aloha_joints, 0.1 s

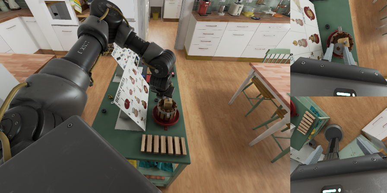R joints 135 38 -84 139 -81 49 -162, 322 -216 495, 0 0 -100, 0 -100 0, 110. L joints 107 32 -125 116 -62 -26 2, 562 270 229, 46 10 -88, 21 -98 0, 32. Torso joints 919. Base. Head 38 46. Camera 113 50 735, 54 43 -72, 62 -78 0
[1.865, 0.562, -2.186, 2.025, -1.078, -0.455, 0.037, 0.29, 2.365, 0.656, -1.463, 2.431, -1.421, 0.852, -2.831, 1.00, 0.919, 0.000, 0.000, 0.000, 0.670, 0.811]

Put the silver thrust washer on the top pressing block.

[1.858, 0.543, -2.179, 1.989, -1.075, -0.441, 0.024, 0.20, 2.364, 0.658, -1.464, 2.430, -1.423, 0.851, -2.834, 1.00, 0.919, 0.000, 0.000, -0.001, 0.669, 0.811]
